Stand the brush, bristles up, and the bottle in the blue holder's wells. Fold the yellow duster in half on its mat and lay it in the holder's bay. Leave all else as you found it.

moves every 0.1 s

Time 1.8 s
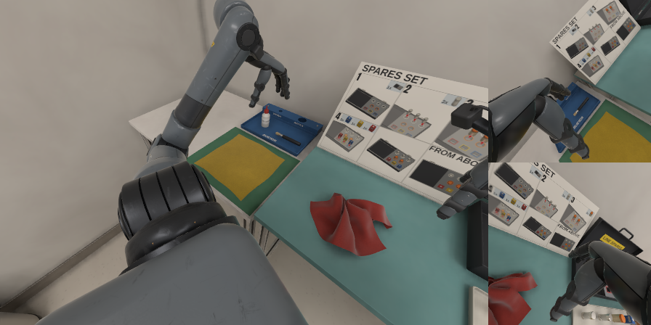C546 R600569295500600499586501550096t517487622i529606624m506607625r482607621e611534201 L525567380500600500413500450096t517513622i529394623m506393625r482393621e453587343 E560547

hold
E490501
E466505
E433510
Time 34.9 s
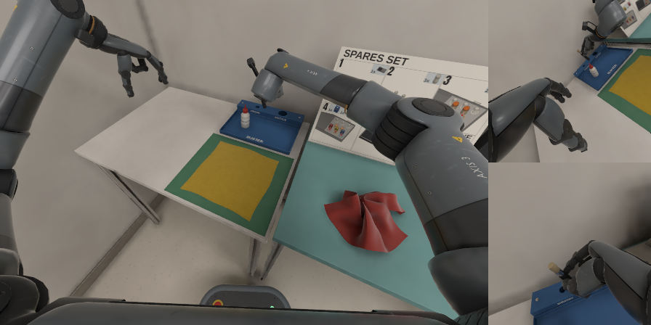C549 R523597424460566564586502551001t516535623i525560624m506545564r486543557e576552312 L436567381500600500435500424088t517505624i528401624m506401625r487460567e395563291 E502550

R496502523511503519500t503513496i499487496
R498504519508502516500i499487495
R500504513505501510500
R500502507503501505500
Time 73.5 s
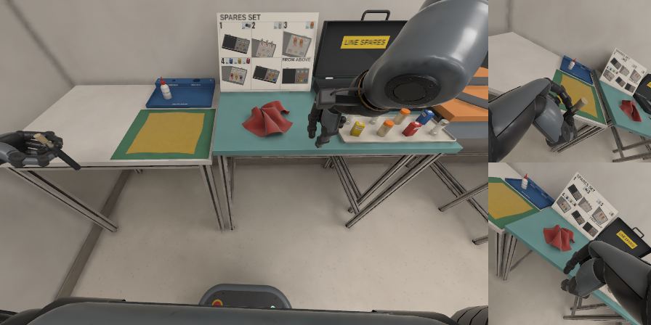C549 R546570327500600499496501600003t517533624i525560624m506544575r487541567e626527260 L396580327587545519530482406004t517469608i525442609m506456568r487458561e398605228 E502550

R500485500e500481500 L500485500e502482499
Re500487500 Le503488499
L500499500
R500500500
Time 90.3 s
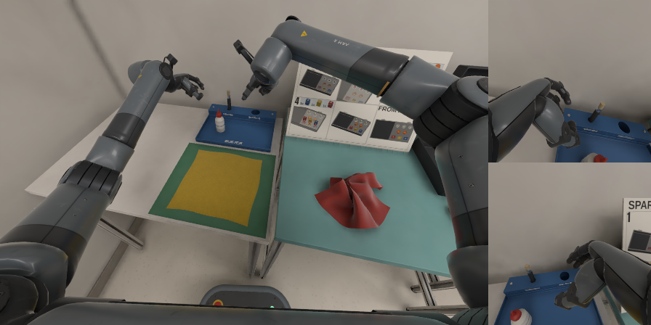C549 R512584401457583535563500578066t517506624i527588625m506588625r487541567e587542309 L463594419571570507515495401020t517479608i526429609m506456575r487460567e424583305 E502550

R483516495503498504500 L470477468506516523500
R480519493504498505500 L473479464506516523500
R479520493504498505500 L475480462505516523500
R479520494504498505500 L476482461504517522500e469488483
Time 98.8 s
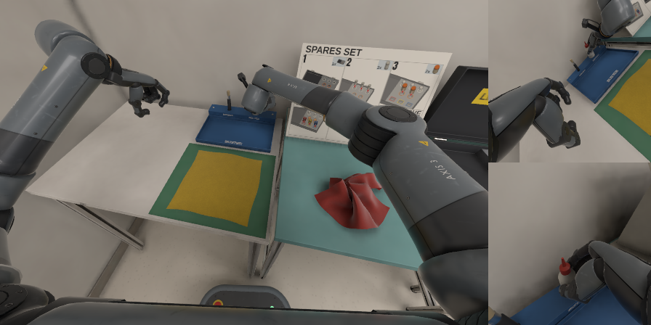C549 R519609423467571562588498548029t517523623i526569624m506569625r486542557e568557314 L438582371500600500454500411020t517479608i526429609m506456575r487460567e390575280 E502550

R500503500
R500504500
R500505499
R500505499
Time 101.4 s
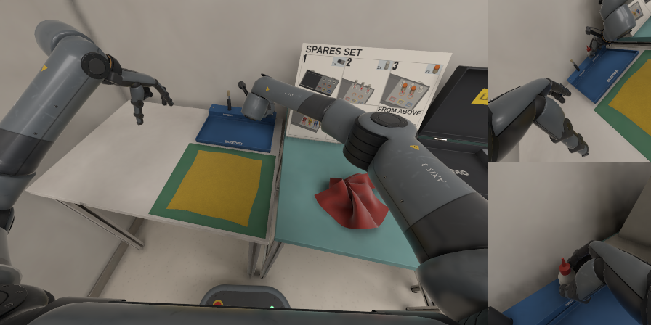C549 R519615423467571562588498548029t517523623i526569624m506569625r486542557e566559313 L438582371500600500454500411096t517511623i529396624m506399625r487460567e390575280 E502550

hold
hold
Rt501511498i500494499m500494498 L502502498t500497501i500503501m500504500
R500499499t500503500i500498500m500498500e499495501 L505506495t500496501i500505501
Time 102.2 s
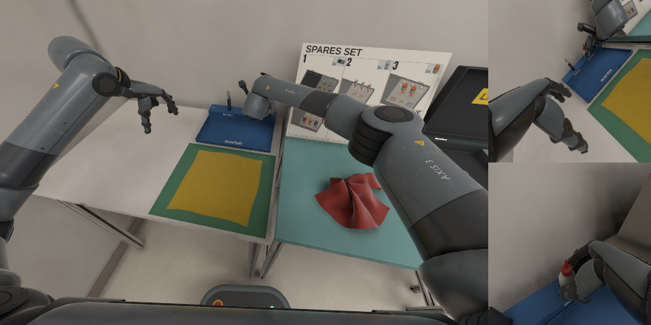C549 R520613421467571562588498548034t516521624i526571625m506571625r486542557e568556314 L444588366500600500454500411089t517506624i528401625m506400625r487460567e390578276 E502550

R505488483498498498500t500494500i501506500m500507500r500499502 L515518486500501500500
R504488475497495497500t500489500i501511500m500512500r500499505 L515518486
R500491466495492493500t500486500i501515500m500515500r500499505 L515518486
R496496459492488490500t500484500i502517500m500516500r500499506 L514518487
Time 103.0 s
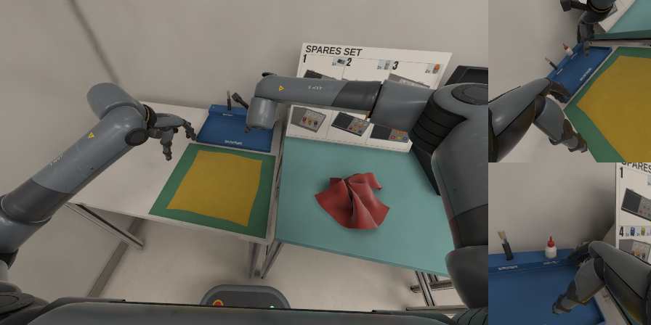C549 R517610389471588538567490573087t516495624i528598625m506598625r487540566e587544309 L457604354501600500453500412088t517506623i528402625m506401625r487460567e390587268 E502550

R489504451491482488500 L514519486
R489504451491482488500 L515519487
R490505451491481488500 L514519487
R490504451492481488500 L512519488
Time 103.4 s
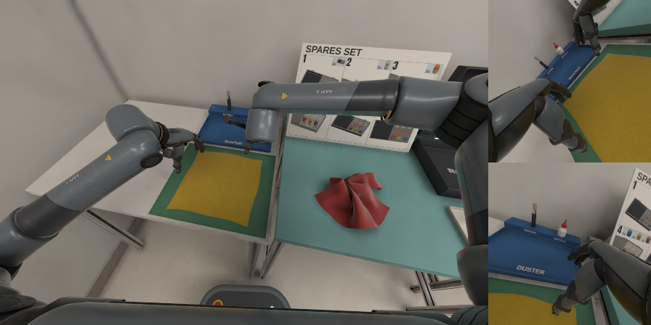C549 R513612367480596519543491590088t516494624i528599625m506599624r487540567e592539306 L463612347500600500452500412088t517506623i528402625m506401625r487460567e391590265 E502550

R490505450492481489500 L509521492
R489505451493481489500 L506520495501500500500
R489507455493481490500 L502516497
R491510460494483491500 L500510499
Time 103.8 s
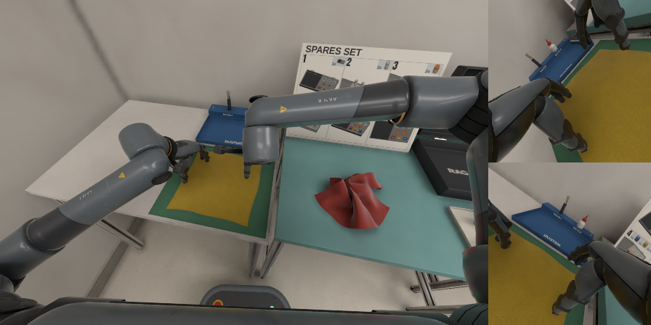C549 R509614345493600505514496599088t516494624i528599625m506599624r487540567e592536305 L466620345500600500452500412088t517506623i528402625m506401625r487460567e392593262 E502550

R494514470496487494500 L500505500
R496517481497490496500
R497515490498494497500
R499510496499497498500
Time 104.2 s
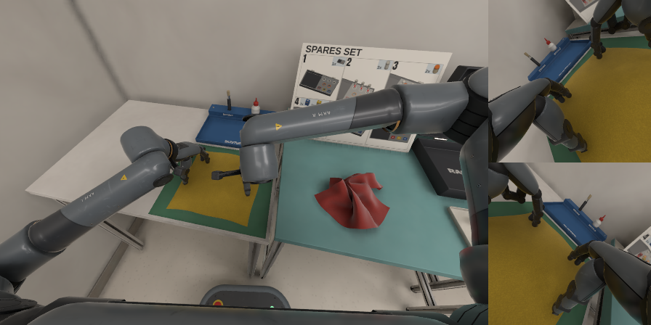C549 R508621335500600500498500600088t516494624i528599625m506599624r487540567e590537306 L466622345500600500452500412088t517506623i528402625m506401625r487460567e392594261 E502550

R499505498
hold
hold
hold
R501501502 L499502501
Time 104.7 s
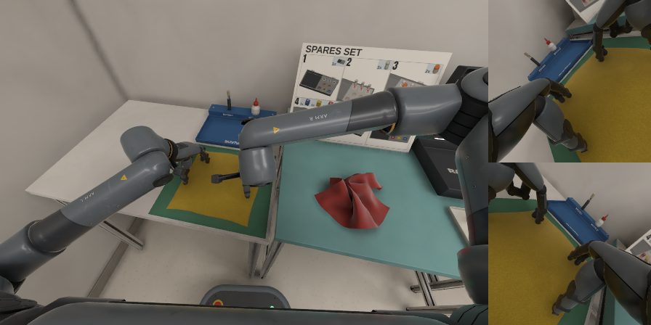C549 R507622335501600500497500600088t516494624i528599625m506599624r487540567e590538307 L466622345500600500452500412088t517506623i528402625m506401625r487460567e392594261 E502550

R502504505500500501500 L499505501499501500500
R502506505 L499506500
R501505503 L499505500
R500504501 L500505500
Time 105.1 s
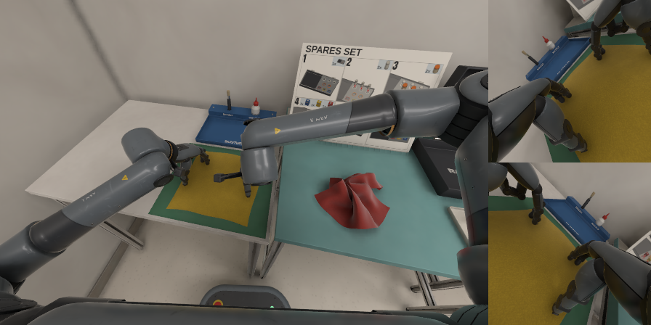C549 R508624336500600500497500600088t516494624i528599625m506599624r487540567e590539307 L465624345500600499451499413088t517506623i528402625m506401625r487460567e392594261 E502550

R500503500 L500504500
R501503500 L500504500
R501503500 L500505500
R500504500 L500506500
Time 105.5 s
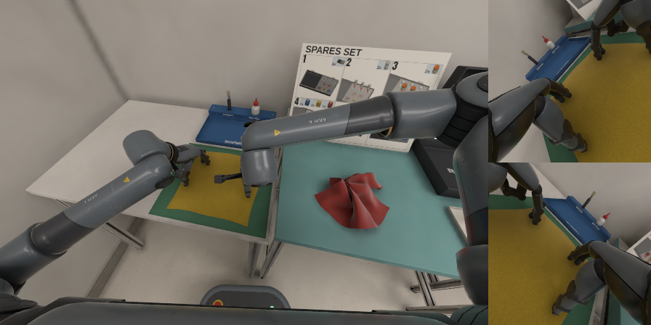C549 R508625337500600500497500600088t516494624i528599625m506600624r487540567e590539307 L465625345500600501451501413088t517506623i528402625m506401624r487460567e392595261 E502550

hold
hold
Rt501500499m500499501 Lm500499501
hold
hold
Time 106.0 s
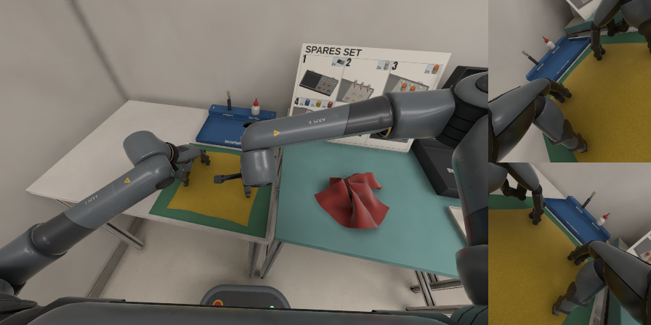C549 R508625337500600500497500600089t516494623i528599625m506600624r487540567e590540307 L465625346500600501452501413088t517506623i528402625m506401624r487460567e392595261 E502550

R501504501
hold
Lt500499501
Rt501502501 Lm500498501
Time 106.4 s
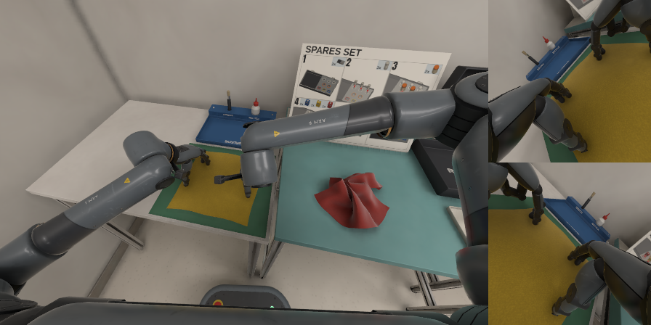C549 R508625337500600501497499600089t517493623i528599625m506599624r487540567e590540307 L465625346500600501452501413087t517505624i528402625m506402624r487460567e392595261 E502550

hold
Rt500510501i500495500m500494500 Lt500495499i499506500m500506500
Rt500514500i499489500m500489500 Lt500491499i499512500m500511500
Ri499489500m500488500 Lt500490499i499512500m500512500
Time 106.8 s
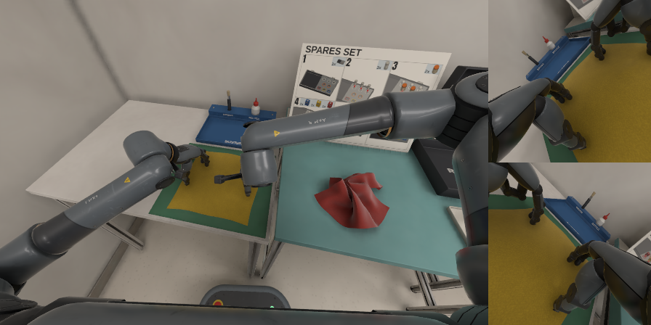C549 R508625337500600501497499600078t517500623i528591625m506597624r487540567e590539307 L465625346500600501451501413077t517500623i528410625m506403624r487460567e392595261 E502550

Rt500500501i499489499m500500501 Lt500489500i499512500m500500501
Rt500504501i500500499m500498501 Lt500487500i499506500m500498500
R500504499499500500500t501516500i500497500m500492500r500500499 Lt500494500i499505500
Rt501527497i499492500m500486499r500500497 L499506499t500495500i499505500
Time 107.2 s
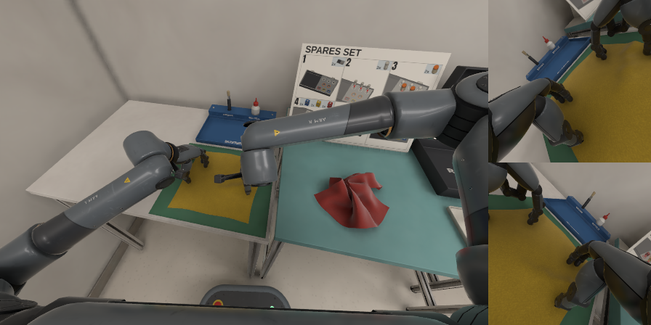C549 R508625337500600500497500600067t516506624i527585624m506594624r487540566e590539307 L465625346500600501452501412069t516493623i527414624m506402624r487460567e392595261 E502550

Rt502535495i499487500m500482498 Lt500499500i500501500m500501500
R501504502t503532494i499487499m500483498r500500497 Lt501488500i499507500m500507500r500500499
R501503502t503527494i499486498m500485498r500500497 Lt502476498i499513500m500513500r500500497
Rt501509498i499488498r500500497 Lt502467495i499517499m500517500
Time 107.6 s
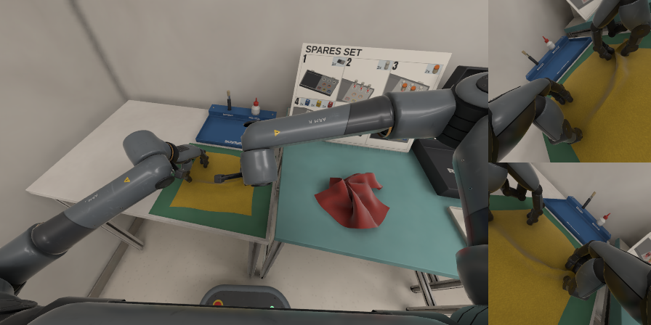C549 R508625337499600500497500600014t519542618i526571624m506572622r487540562e590539307 L466625345501600501452501413052t517482623i527417625m506410624r487460565e392595261 E502550

Rt499497502i499491499m500496500r500500497 Lt503469494i499518498m500515499r500500497
Rt499492503m500499501r500500497 Lt502480494i498521497m500513498r500500497
Rt499492504i500497501m500501502 Lt500495499r500500497
Rt499494502r500501498 Lt499504503i499514499m500503500r500500497
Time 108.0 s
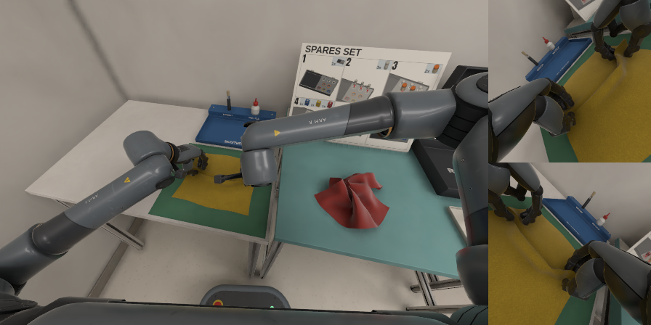C549 R508625337499600500497500600019t518534622i525568624m506570624r487540559e590539307 L466625346501600501451501413015t519458618i526428624m506426622r487460561e392595260 E502550

Rt499496502 Lt499509504i499509499m500499501r500500497
Rr500501501 Lt499508503
Rt500498501i500498500r500500503 Lt499506502i499508500m500499501r500499498
Rt500497501r500500504 Lt499505502i499507500m500499501r500498499
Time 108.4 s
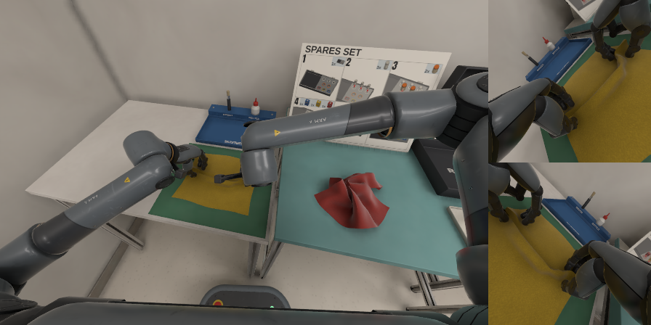C549 R508625337499600500497500600020t517533623i525568625m506571624r487541560e590539307 L466625346501600501451502413025t517467622i526428625m506424624r487459558e392595261 E502550

Rr500499503 Lt500505501r500499501
Rr500499503 Lr500500503
Lr500501504
Rr500500502
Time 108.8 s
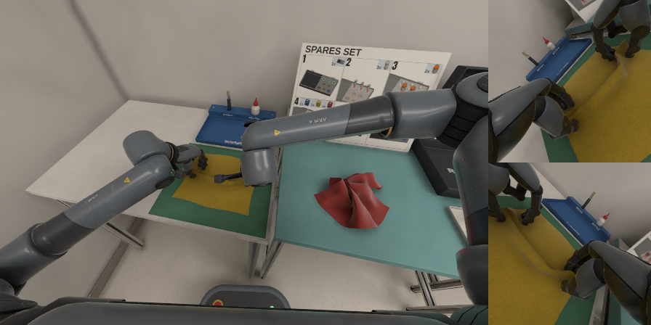C549 R508625337499600500497500600020t517532623i525568625m506571624r487540563e590539307 L466625346501600501451502413029t517471623i526428625m506424624r487459561e392595260 E502550

Rt500499500i500497499m500499500 Lt500499500r500501503
Rt501508498i499493498m500495499 Lt500490498i499512498m500505499r500500501
Rt502517494i499488497m500490497r500501498 L497506499t502480494i499517496m500510498r500499499
R500504500t503524490i499486496m500488496r500500497 Lt503475490i498521494m500512496r500500497
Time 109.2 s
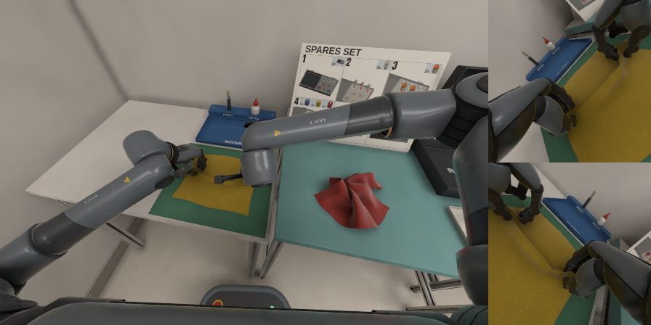C549 R508625337499600500497500600002t518543620i525559623m506564622r487541563e590540307 L466625346501600501451501413008t518457619i525435624m506431623r487459562e392595261 E502550

Rm500490497r500500497 Li498519494m500510497r500500497
Rt501515494i499491498m500492498r500500497 Lt501490496i499514496m500506498r500500497
Ri499490497 L498505499t500495499i499512497m500504500r500499497
R500503500t502516493i499489497m500492497r500501497 Lt500494498i499513496m500503500
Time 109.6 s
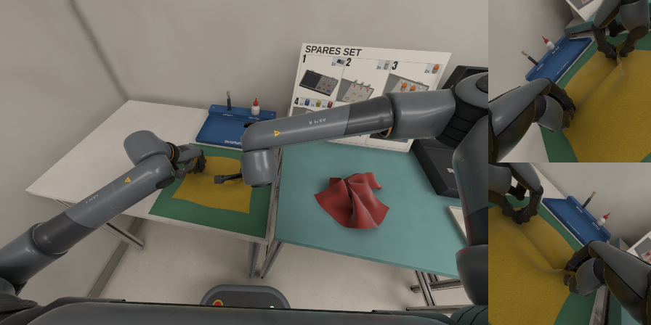C549 R508625337499600500497500600000t518544620i525559623m506562622r487541560e590540307 L466625346501600501451501413000t519448616i525441623m506439621r487458558e392595261 E502550

Rt502517492i499488496m500491497 Lt501492497i499514496m500503500r500499498
R500504500r500501498 Lt501491496i499515495m500504499r500499499
Rt502518492i499487496m500491497r500501498 L497507499
L497507499t502490496i499516495m500504499
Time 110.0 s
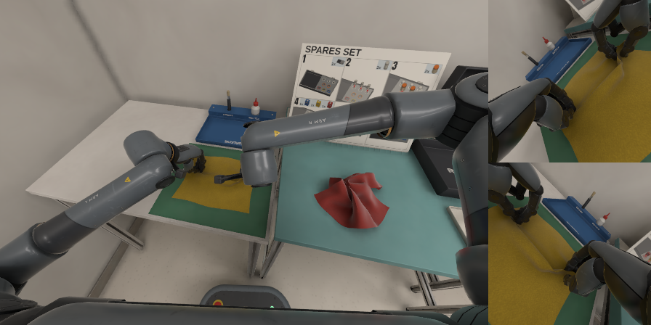C549 R508625337499600500497500600000t518543620i525559624m506561623r486543557e590540307 L466625346501600501451501413000t518447617i525441624m506441621r486457557e392595261 E502550

R500504500t502519491m500490496
Ri499487495 L497506499t502489495i499517494m500504499
R500504500t502520491 Lt502488494i499517493m500505498
Li499518493
Rm500490496
R500503500i499486495
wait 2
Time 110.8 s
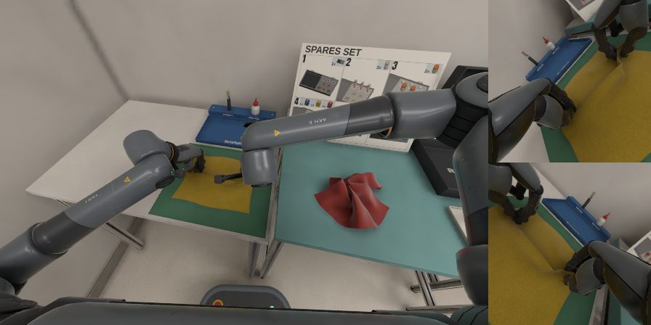C549 R508625337499600500497500600000t518543621i525559624m506560623r486543556e590539307 L466625346501600501451501413000t518447618i524442625m506442621r486457557e392595261 E502550

Rt502520490m500489495 L497506498500500500500t502493497i499513495m500502500
L497506498503500499500t500516505i501494500m500487503r500501504
L497506498503500499500t497539507i502476501m500475504r500501505
Lt498543506i503469501m500469503r500503507
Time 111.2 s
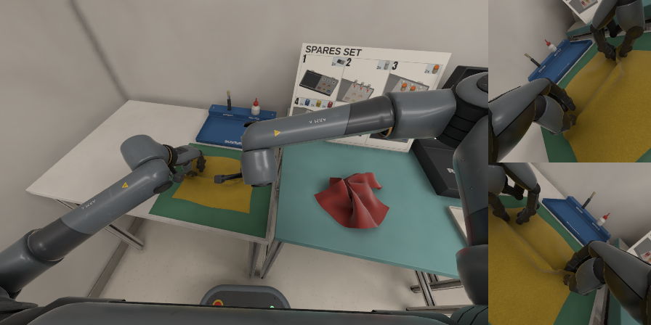C549 R508625337500600500497500600000t518543621i525559624m506560623r486543556e590539307 L466625345503600505451506413023t517466623i526429626m506424625r487459561e391595258 E502550

Ri499485494 L498505500t500540501i503468500m500478500r500501507
Rt502521490 Lt501539498i502480497m500487499
Lt500538496i501492498
Lt500535495i500498500m500497500
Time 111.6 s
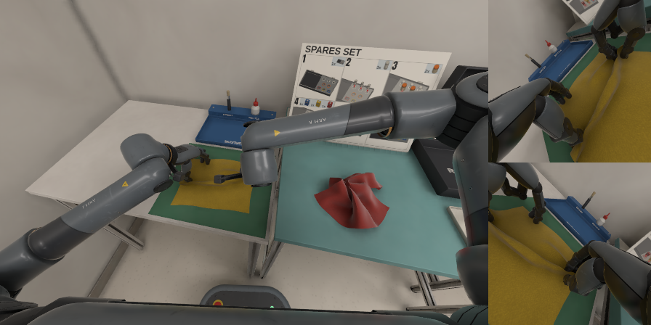C549 R508625337499600500497500600000t518543621i525559624m506560623r486543556e590539307 L466624346503600505451506413072t519493624i528404624m506406624r487459567e391595258 E502550

L497507498t498531494i500501501
Lt497527493
Lt496520494i500501500
Lt498501500m500501500
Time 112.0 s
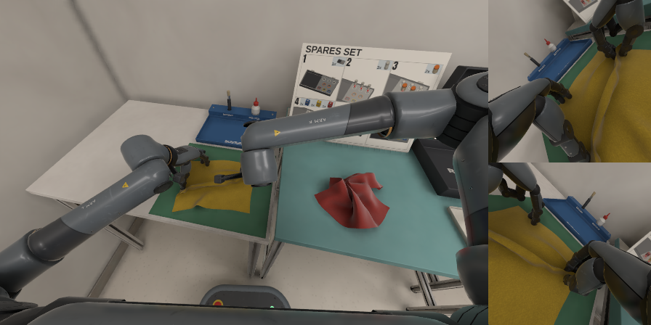C549 R508625337500600500497500600000t518543621i525559624m506560623r486543556e590539307 L465625345503600504451505413096t517521618i528405625m506403624r487459567e392595258 E502550

L499504500t500480506i500503500m500505500r500500499
Lt501469507i500507501m500509500r500500497
Lt501465505i499510501m500513500
Lm500509500r500500497
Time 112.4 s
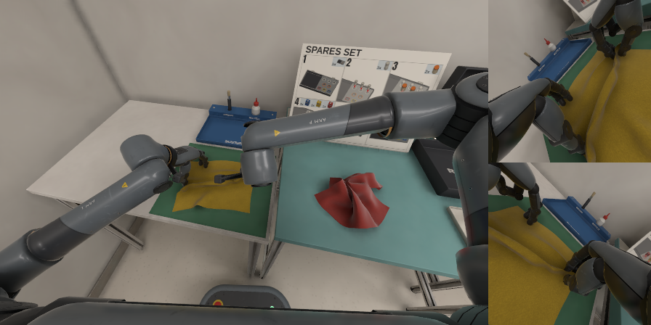C549 R508625337500600500497500600000t518543621i525559624m506560623r486543556e590540308 L465625345502600504451504413076t516506623i527413626m506414624r487459564e391595258 E502550

Lt501477502i500503500r500500497
R501504501 L501507503t501484501r500500497
L501507503t501488500i500498499m500498500r500500497
Lt502490500i500497499r500500497
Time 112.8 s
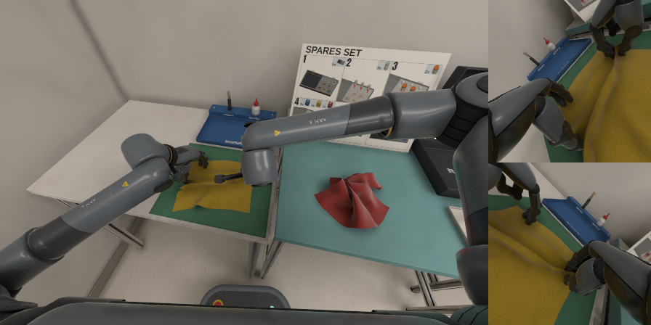C549 R508625337500600500497500600000t518543621i525559624m506560623r486543556e591540307 L465625345501600503451503413073t515504623i527415625m506414624r487459560e392595259 E502550

Lr500499498
Lt502490501r500499500
L501505503t501491501m500499500r500500502
L501504504501500499500t501492501r500501503
L501504505500499499500r500501503
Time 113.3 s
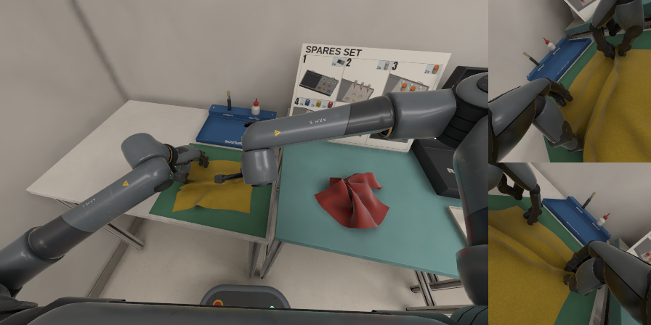C549 R508625337499600500497500600000t518543621i525559624m506560623r486543556e591540307 L465625345501600503451503413075t516504623i527412625m506413624r487459561e392595259 E502550

R501504500 L502504506499499500500i500499500m500499500r500500503
L503503508499500501500t501493501
L503503509499500500500i500498500r500500502
L503504510499500500500t501496500
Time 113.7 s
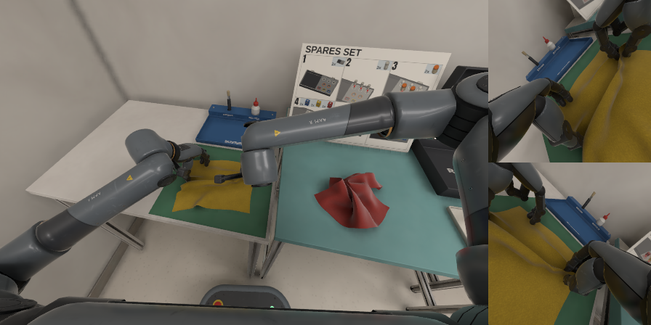C549 R508625337499600500497500600000t518543621i525559624m506560623r486543556e591540307 L466625347501600501452501413069t516499624i527415625m506413624r487459564e393595262 E502550

L503504510
L504504510i500497500m500500501r500500501
L504504510t500497500i500497500m500501500
L503504510t500496500i500497500
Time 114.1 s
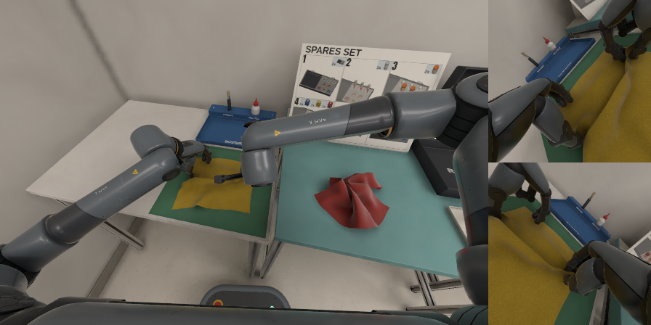C549 R508625337499600500497500600000t518543621i525559624m506560623r486543556e591540307 L468625351501600501451501413064t517497623i527417624m506416624r487459565e395596266 E502550

L503504510m500500501
L503504510i500498500
L504504510t500496500
L503504509i500498500m500499500
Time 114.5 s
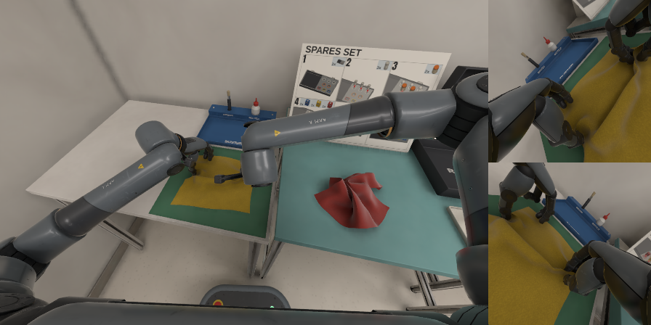C549 R508625337499600500497500600000t518543621i525559624m506560623r486543556e591540307 L469625355501600501451501413060t517495623i527418624m506419624r487459565e397596270 E502550

L502504507t500496500i500498500
L502504505t500496500i500499500m500499500
hold
hold
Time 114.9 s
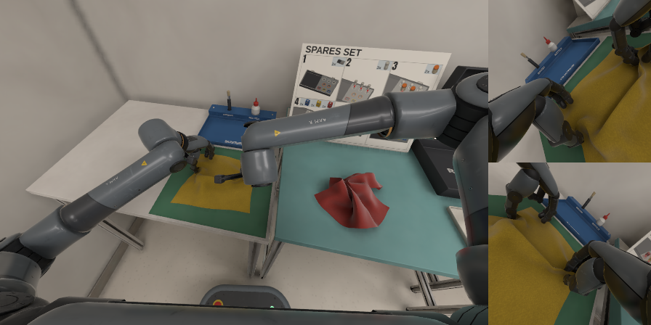C549 R508625337499600500497500600000t518543621i525559624m506560623r486543556e591540307 L470625356500600501451501413058t516494623i527420624m506419624r487459565e398596271 E502550

Lt500496501
Li500498501
L499504501
L498504501501500499500
L497504501502500499500
L495504500503500499500t500496500
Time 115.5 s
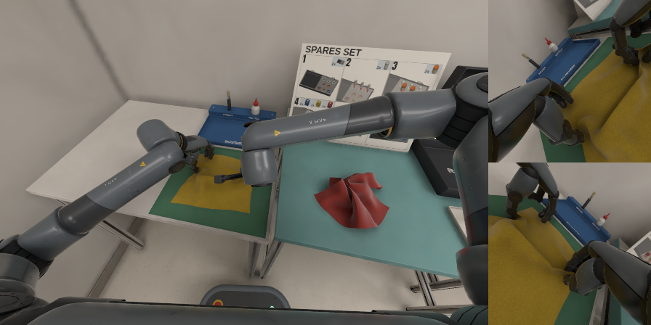C549 R508625337499600500497500600000t518543621i525559624m506560623r486543556e590540307 L469625356501600502451503413059t517494624i527419625m506419624r487459565e397596270 E502550

L492504499t499500500i501494500m500494501r500500501
L490505499501500499500t498507500i501489500m500489501
R500501501500500500500 L501501501500500500500t497512499i501488500m500488500
Lt495515499
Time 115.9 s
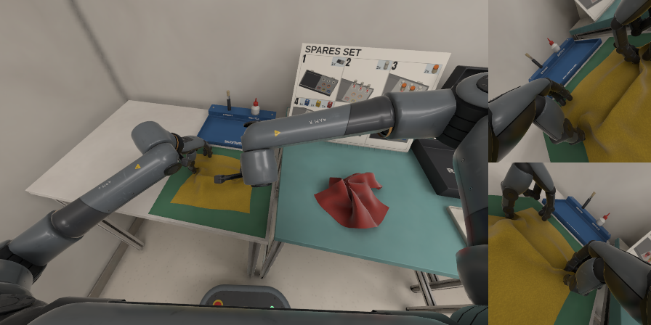C549 R508625337499600501497499600000t518544621i525559624m506560623r486543556e591539307 L468624356502600503452504413071t518496624i528408625m506408625r487459566e396596268 E502550

Lt497511499
L500500500t499503500
hold
R500501500 Lt501498500
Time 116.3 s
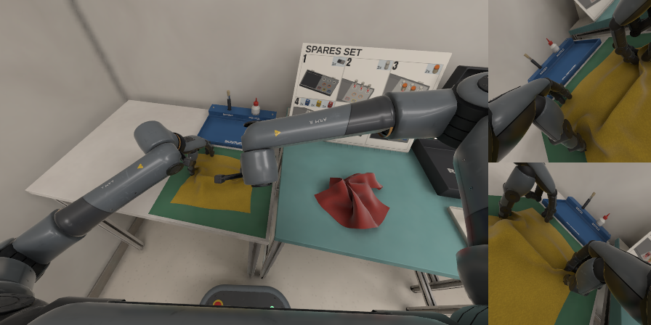C549 R508625337499600501497499600000t518544621i525559624m506560623r486543556e591539307 L469625356502600504452504413083t516505623i528405625m506405624r487459566e396596268 E502550

Lt501497500
L500501500
L500503500t501497500
hold
L500504500
L497504501t501497500
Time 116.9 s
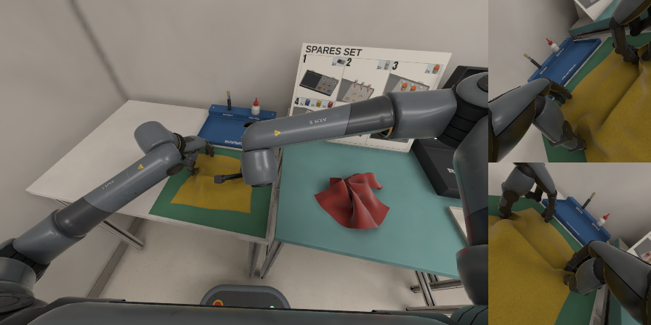C549 R508625337499600501497499600000t518544621i525559624m506560623r486543556e590539307 L469625356502600504451504413082t516503623i528405625m506405624r487459566e396596268 E502550

L495503500
L493503500
L492503501t499497501
L491504501t497498501
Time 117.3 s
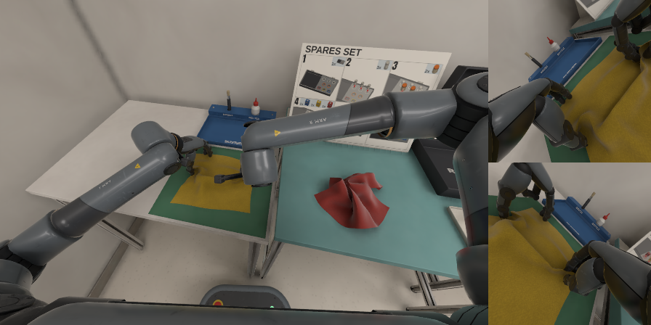C549 R508625337499600501497499600000t518543621i525559624m506560623r486543556e590539307 L466625356502600503452504413079t520500623i528405625m506405624r487459566e395596267 E502550

L490504501
L489504501t494500500
L490504501t493501499
L492504501t493502499
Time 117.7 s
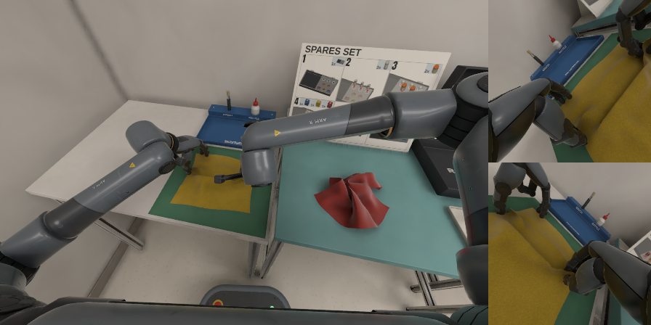C549 R508625337499600501497499600000t518543621i525559624m506560623r486543556e590539307 L463625356502600503452504412077t520498624i528405625m506405624r487459566e394595266 E502550

L494504501t493503499
hold
Lt495503500
L497503500t495503500
Lt496504499
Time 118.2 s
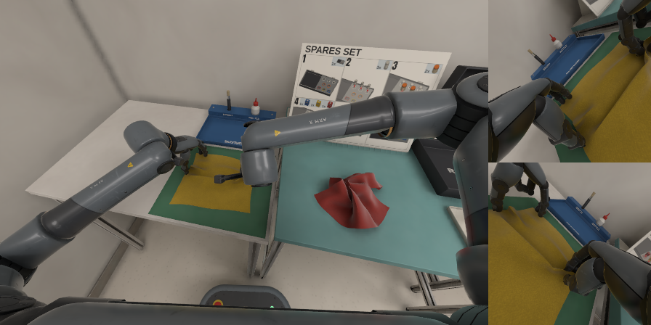C549 R508625337499600501497499600000t518543621i525559624m506560623r486543556e590539307 L462625356502600503452504412078t516500624i528405625m506405624r487459566e393594265 E502550

hold
Lt497504499
L498502500t500499500i500502500m500504500
L498497500t501493500i499508500m500509500
L499493498500500500500t502489500i499511500m500512500
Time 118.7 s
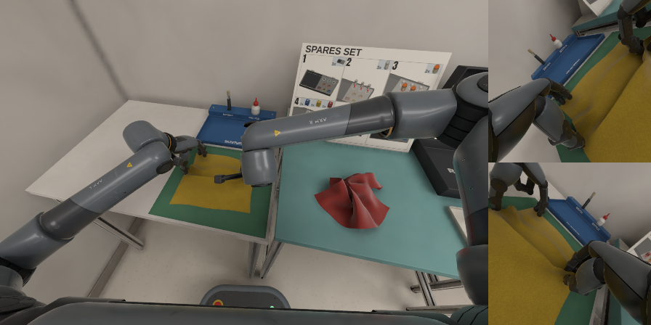C549 R508625337499600500497499600000t518543621i525559624m506560623r486543556e590539307 L462624356502600503452504412073t516498624i528408625m506409624r487459566e393594265 E502550

L503490496500499500500t501490500i499510500m500505500
L507491493500497500500t501496500i500503500m500504500
L510494489499495501500t500501500i500499500m500501500
L513498485498494501500t500494500i500502500m500505500r500500499
